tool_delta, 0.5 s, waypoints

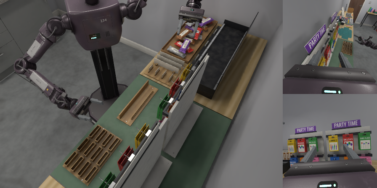R -225 828 502, 87 -29 -41, -43 0 -91, 90. L 208 603 788, -27 50 -82, -95 0 31, 60. Base. Camera 1153, 0 81 59, 100 0 0

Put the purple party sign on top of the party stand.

R499500501500500500500 L499508496500500500500 B500500500
